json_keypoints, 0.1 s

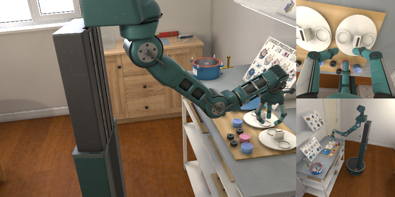R 561 236 99, -1 0 -100, -22 -98 0, 43, tips 0 -30 153, 26 15 152, -26 15 152. Base. Camera 189 -892 782, -11 89 -45, 99 8 -8
{"arm": {"points": [562.1, 235.9, 219.2, 568.2, 266.8, 99.1, 554.6, 204.9, 99.3], "thumb": [0.0, -30.4, 152.7], "index": [25.8, 14.9, 152.2], "middle": [-25.8, 14.9, 152.2]}, "base": [0.0, 0.0, 0.000]}

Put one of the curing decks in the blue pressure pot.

{"arm": {"points": [579.6, 206.5, 218.1, 588.7, 236.8, 98.0, 569.1, 176.3, 98.2], "thumb": [0.0, -30.6, 152.8], "index": [26.0, 15.4, 152.3], "middle": [-26.0, 15.4, 152.3]}}
